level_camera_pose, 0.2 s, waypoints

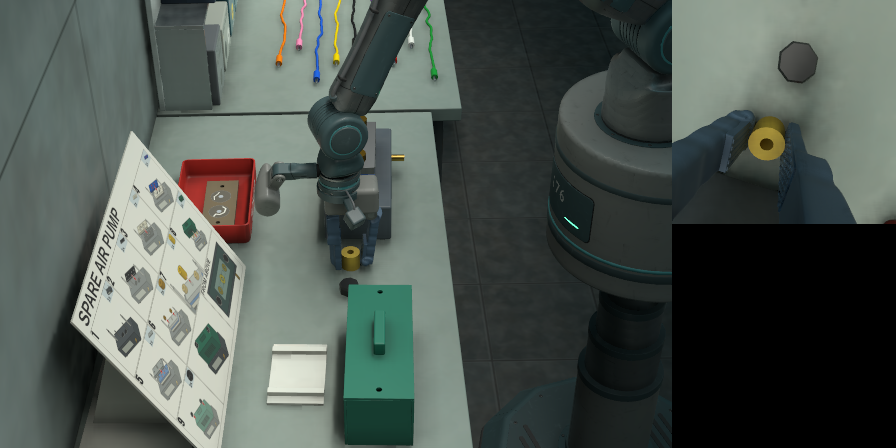R -19 1130 1404, 0 100 0, -100 0 -3, 29. Camera 1146, -1 60 80, 100 2 0
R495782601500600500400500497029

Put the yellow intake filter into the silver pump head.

R495782601500600500400500497025
